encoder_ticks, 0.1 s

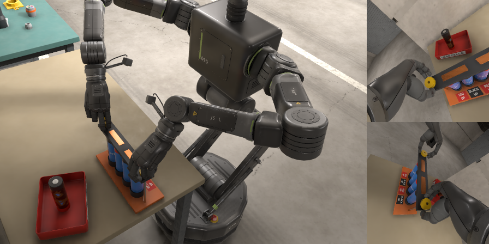R joints 112 37 -115 102 106 -38 -5, 485 -61 176, 0 -1 -100, 45 89 -1, 37, tips 15 20 124, 24 72 125, 6 73 126, -10 40 66, -21 39 59. L joints 111 48 -111 118 59 -69 82, 493 184 177, 0 0 -100, -100 -7 0, 36, tips 14 -21 124, 24 -73 125, 6 -72 125, -10 -40 66, -22 -39 60. Torso joints 272. Base. Camera 805 651 925, -49 -52 -69, -78 62 9
3324,2466,739,3208,3249,1621,1989,37,15,20,124,24,72,125,6,73,126,-10,40,66,-21,39,59,3305,2598,789,3387,2722,1266,2978,36,14,-21,124,24,-73,125,6,-72,125,-10,-40,66,-22,-39,60,272,0,0,2048

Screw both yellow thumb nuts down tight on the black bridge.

3232,2461,855,3112,3405,1484,1630,38,15,20,124,24,72,125,6,73,125,-10,40,66,-21,40,59,3295,2529,805,3368,2730,1112,3192,37,14,-22,124,24,-73,125,6,-72,125,-10,-40,66,-22,-39,60,272,0,0,2048
